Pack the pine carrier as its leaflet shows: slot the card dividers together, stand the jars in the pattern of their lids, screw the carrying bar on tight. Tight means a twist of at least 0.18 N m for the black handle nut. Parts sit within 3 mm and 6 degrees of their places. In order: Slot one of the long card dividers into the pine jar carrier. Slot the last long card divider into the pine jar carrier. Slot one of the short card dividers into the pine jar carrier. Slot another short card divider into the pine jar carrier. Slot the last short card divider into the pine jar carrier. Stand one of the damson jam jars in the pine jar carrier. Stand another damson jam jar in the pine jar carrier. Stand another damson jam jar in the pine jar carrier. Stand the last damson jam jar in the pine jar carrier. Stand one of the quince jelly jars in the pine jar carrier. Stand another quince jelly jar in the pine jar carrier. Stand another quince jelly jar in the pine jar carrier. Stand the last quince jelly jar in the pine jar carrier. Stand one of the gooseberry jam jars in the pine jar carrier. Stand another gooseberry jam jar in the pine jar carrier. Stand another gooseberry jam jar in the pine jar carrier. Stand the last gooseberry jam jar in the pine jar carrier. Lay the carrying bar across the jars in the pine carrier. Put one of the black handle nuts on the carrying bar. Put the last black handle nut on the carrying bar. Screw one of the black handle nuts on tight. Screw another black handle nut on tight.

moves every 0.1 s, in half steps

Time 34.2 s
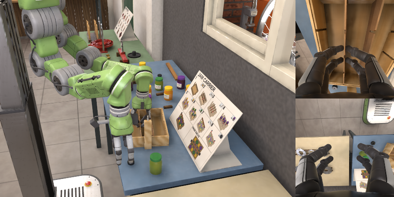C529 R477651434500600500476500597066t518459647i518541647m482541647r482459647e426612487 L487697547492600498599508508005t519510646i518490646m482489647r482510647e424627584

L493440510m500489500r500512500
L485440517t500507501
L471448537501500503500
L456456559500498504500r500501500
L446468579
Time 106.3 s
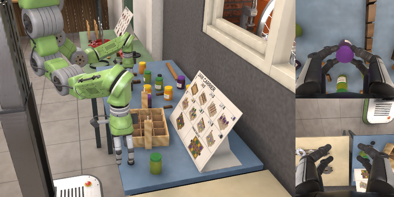C529 R477651434500600500476500597066t518459647i518541647m482541647r482459647e426612487 L466692659500600500492500600027t519521646i518478646m482479646r482521645e401641620

L497486501t499486495i500519493m500518493r500483494
L497476501t499487496i500519494m500517494r500484494
L498470499t499488496i500518494m500516495
L500468500t499487495m500517494
L500472500t499485494i500521492m500519492r500482493
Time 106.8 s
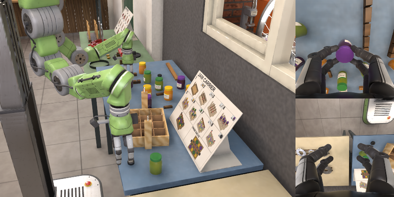C529 R477651434500600500476500597066t518459647i518541647m482541647r482459647e426612487 L466686659500600500491500600028t519521646i518478646m482479646r482521645e401639621

L497484501t499484494i500523491m500521491r500480492
Lm500522491r500479492
Lm500521491
hold
L498494499m500521492r500480492
L500476496
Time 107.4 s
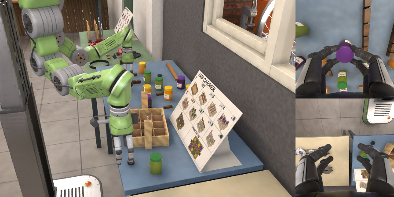C529 R477651434500600500476500597066t518459647i518541647m482541647r482459647e426612487 L466684659500600500492500600028t519521646i518478646m482479646r482521645e401639621

L501458489
L504456473
L506462456
L510468434
L512474415
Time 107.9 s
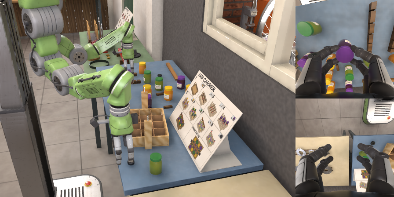C529 R477651434500600500476500597066t518459647i518541647m482541647r482459647e426612487 L468674647500600501491500600028t519521646i518478646m482479646r482521645e401636618

L516478403
L517482401
L516486399
L516488399
L513490400
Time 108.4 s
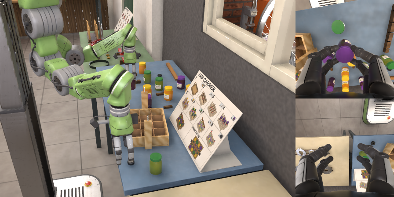C529 R477651434500600500476500597066t518459647i518541647m482541647r482459647e426612487 L473670620500600501491499600027t519521646i518478646m482479646r482521645e401635611

L513492400
L511492399
L511492399
L511494399
L509498398497502501500
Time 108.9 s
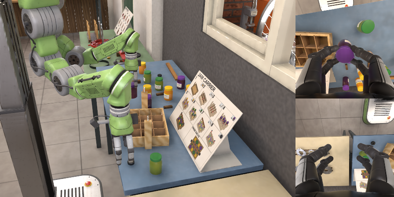C529 R477651434500600500476500597066t518459647i518541647m482541647r482459647e426612487 L476669592500600501492499600027t519521646i518478646m482479646r482521645e404634604

L509500398
L509502404
L508506419
L505512438
L502520463t499485494i501522492m501520492r501480492
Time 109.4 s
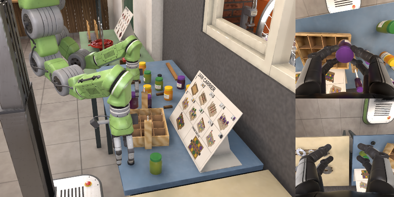C529 R477651434500600500476500597066t518459647i518541647m482541647r482459647e426612487 L478672570499600501492499600028t519521646i518478646m482479646r482521645e411635596

L500526482
L500516496
hold
hold
L497498501
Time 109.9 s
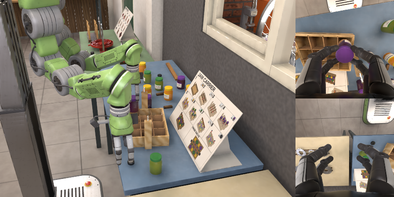C529 R477651434500600500476500597066t518459647i518541647m482541647r482459647e426612487 L479675569499600500492500600028t519521646i518478646m482479646r482521645e411637595

L497500501
L497506501
L498516504
L498528504t499484494i501522492m501521492r501479492
L499536502
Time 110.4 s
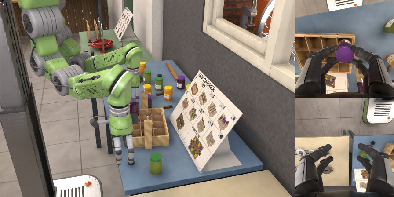C529 R477651434500600500476500597066t518459647i518541647m482541647r482459647e426612487 L479680569499600500492500600028t519521646i518478646m482479646r482521645e410639596

L497540501
L497538501
L497532501
L496526503
L496516503
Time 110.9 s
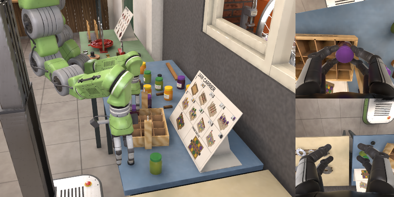C529 R477651434500600500476500597066t518459647i518541647m482541647r482459647e426612487 L479689569499600500492500600028t519521646i518478646m482479646r482521645e408641596

L497508501t499485494i501522492m501520492r501480492
L497502501
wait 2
L497500501t500492498i500512497m500511497r500489497
Lt500500501i500501500m500501500r500499500
Lt500501500i500499500m500499500r500501500
Lt500501500i500499500m500499500r500501500
Lt500502499i500498499m500498499r500501499
L497496501t500502500i500498500m500498500r500502500
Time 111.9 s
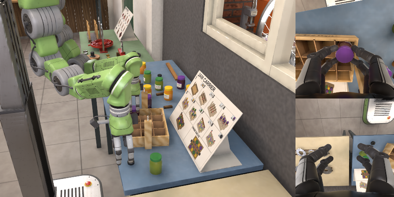C529 R477651434500600500476500597066t518459647i518541647m482541647r482459647e426612487 L479690569500600500492500600033t519524646i518475646m482477646r482523646e408642596

L497478501t499509500i500491500m500490500r500510501
L496456503t499516500i500485501m500484501r500518501
L495442506t500515500i500486500m500485500r500517500
L491440514t500509500i500491500m500490500r500510500
L490450526t500503500r500503500
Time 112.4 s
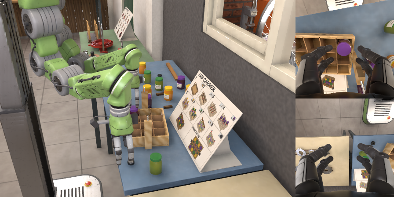C529 R477651434500600500476500597066t518459647i518541647m482541647r482459647e426612487 L478679570500600500492500600064t519541646i518460646m482461646r482541646e409640596

L486464542
L487472567
L491476587
L499484595
L507492592
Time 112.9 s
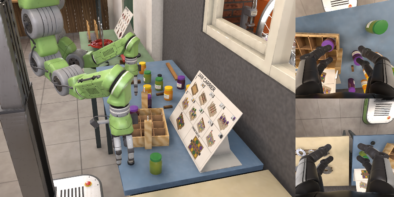C529 R477651434500600500476500597066t518459647i518541647m482541647r482459647e426612487 L476672588500600499492501600066t518541646i518459646m482459646r482541646e406637602

L519498576
L534506559503500499500
L552518545
L563528535
L560534522
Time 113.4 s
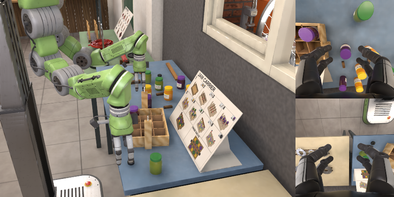C529 R477651434500600500476500597066t518459647i518541647m482541647r482459647e426612487 L488675603499600500492500600066t518541646i518459646m482459646r482541646e415636606

L548536510
L530538501
L513536500
L503524499
hold
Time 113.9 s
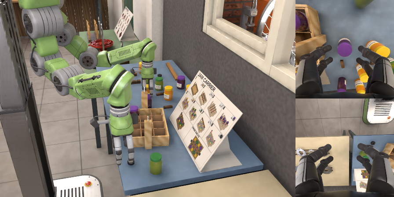C529 R477651434500600500476500597066t518459647i518541647m482541647r482459647e426612487 L496685604499600500492500600066t518541646i518459646m482459646r482541646e420636606

hold
hold
L496514503t500497500i500503500m500503500r500497500
L496528503t500491500i500508500m500508500r500492500
L496530503t500488500i500512500m500512500r500488500
